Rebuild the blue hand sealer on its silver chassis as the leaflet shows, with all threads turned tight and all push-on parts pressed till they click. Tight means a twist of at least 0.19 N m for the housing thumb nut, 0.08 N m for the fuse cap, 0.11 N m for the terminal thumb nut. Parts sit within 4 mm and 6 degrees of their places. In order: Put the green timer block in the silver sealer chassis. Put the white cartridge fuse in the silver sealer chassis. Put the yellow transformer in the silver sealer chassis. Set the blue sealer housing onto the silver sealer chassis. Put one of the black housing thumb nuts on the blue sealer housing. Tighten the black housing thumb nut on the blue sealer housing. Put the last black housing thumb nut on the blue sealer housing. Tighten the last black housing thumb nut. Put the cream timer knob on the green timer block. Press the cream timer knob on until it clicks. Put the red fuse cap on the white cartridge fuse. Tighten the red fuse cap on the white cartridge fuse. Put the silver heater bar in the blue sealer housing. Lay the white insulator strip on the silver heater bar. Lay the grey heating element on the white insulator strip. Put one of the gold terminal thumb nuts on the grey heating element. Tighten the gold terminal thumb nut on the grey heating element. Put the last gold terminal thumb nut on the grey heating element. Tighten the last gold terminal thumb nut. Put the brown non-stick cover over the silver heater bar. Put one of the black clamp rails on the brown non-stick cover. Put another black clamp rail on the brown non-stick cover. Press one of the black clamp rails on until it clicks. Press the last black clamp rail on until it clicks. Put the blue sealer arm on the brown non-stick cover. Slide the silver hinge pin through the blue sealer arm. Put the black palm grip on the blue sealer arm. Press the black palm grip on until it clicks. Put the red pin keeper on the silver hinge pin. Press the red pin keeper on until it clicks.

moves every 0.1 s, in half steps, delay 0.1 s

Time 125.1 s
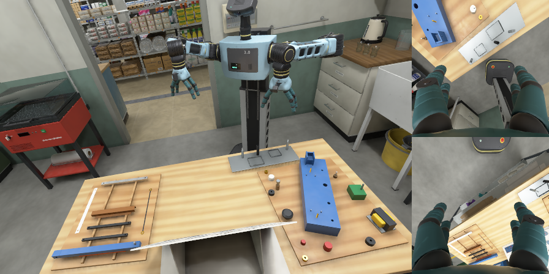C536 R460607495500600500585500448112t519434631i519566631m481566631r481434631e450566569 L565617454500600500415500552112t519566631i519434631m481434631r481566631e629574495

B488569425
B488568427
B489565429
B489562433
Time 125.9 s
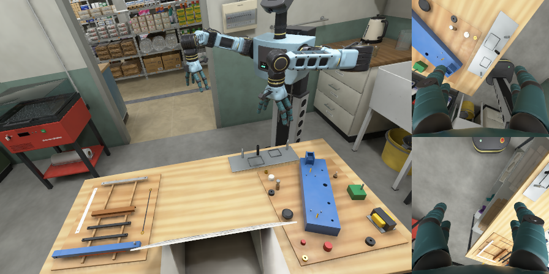C536 R474607516500600500558500419112t519434631i519566631m481566631r481434631e494566588 L555617437500600500441500581112t519566631i519434631m481434631r481566631e631574450

B492544452
B492540457
B493535463
B494529468
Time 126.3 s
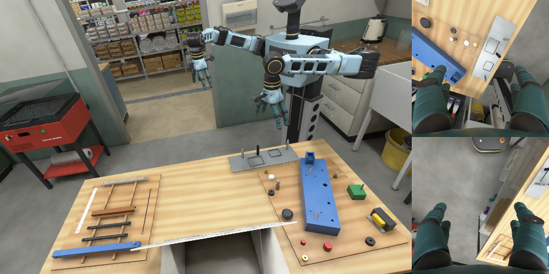C536 R481607521500600500547500412112t519434631i519566631m481566631r481434631e511566590 L551618432500600500453500588112t519566631i519434631m481434631r481566631e627574434

B495524473
B495519479
B497514485
B498508491
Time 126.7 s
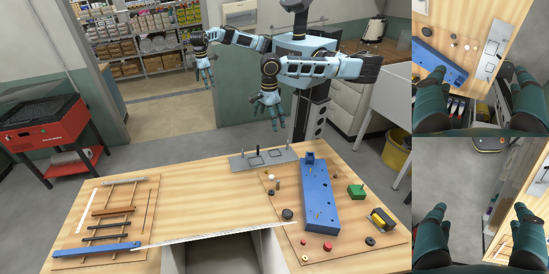C536 R485607524500600500541500409112t519434631i519566631m481566631r481434631e521566590 L548617430500600500459500591112t519566631i519434631m481434631r481566631e624574426

hold
hold
hold
hold
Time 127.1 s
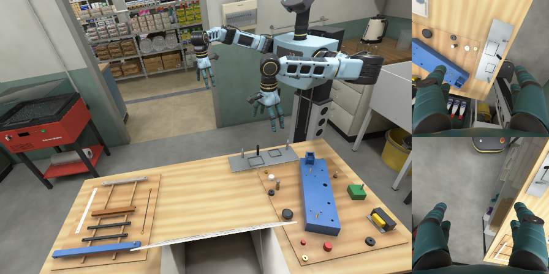C536 R485607525500600500540500408112t519434631i519566631m481566631r481434631e523566590 L547617430500600500460500592112t519566631i519434631m481434631r481566631e623574424

hold
R506502511500496500500 L510504497500498500500t500498500i500502500m500502500r500497500
R511506524500490500500 L520510493500494500500t500488500i500512500m500512500r500488500
R516514548500480500500 L535518483500486500500t500488500i500512500m500512500r500488500
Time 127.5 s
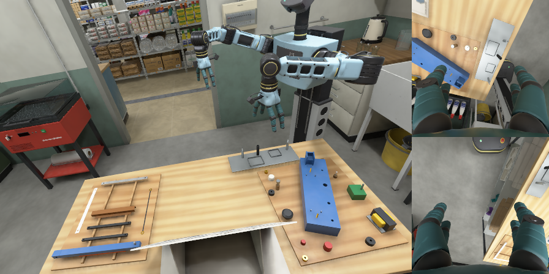C536 R485607525500600500540500409112t519434631i519566631m481566631r481434631e523566591 L548618430500600500460500592112t519564631i519435631m481435631r481564631e623574424

R525520569500472500500 L552528473500480500500t500489500i500511500m500511500r500489500
R533530593500460500500 L573540460500472500500t500489500i500511500m500511500r500489500
R540536613500452500500 L590550450500466500500t500489500i500511500m500511500r500489500
R546542628499444498500 L601558441500460500500t500489500i500511500m500511500r500489500
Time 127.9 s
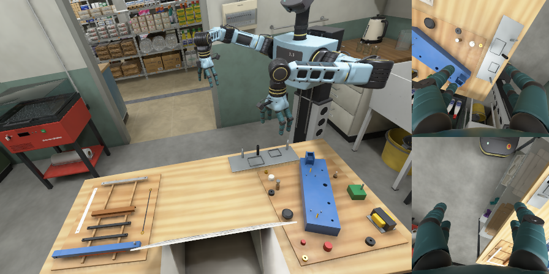C536 R489611535499600500554500416112t519434631i519566631m481566631r481434631e522567601 L556623425500600500450500587083t519548631i519450631m481450631r481550631e630578422

R549546638500440497500 L609564438499458498500t500490500i500511500m500511500r500489500
R552548641500438497500 L612566436499456498500t500496500i500504500m500504500r500496500
R551548644502436499500 L613568434499456498500t500496500i500504500m500504500r500496500
R550548640502438499500 L613568434499456498500t500497499i500504499m500504499r500496499
